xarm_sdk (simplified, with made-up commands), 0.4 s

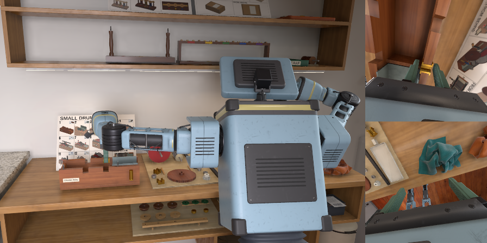R 381 -205 280, 0 0 -100, 0 -100 0, 110. L 420 656 97, 0 0 -100, 100 10 0, 36. Base. Camera -1065 449 654, 96 -11 -24, -11 -99 2
right.set_servo_cartesian([380.7, -204.5, 280.4, -180.0, 0.0, 0.0])
right.set_gripper_position(850)
left.set_servo_cartesian([420.4, 656.4, 97.4, -179.9, 0.1, 95.5])
left.set_gripper_position(278)
base.move(0.0, 0.0, 0.0)

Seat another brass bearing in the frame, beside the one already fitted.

right.set_servo_cartesian([380.8, -204.5, 280.3, -180.0, 0.0, 0.0])
left.set_servo_cartesian([420.8, 656.5, 109.3, -179.9, 0.2, 95.5])
base.move(-0.1, 0.2, 0.0)
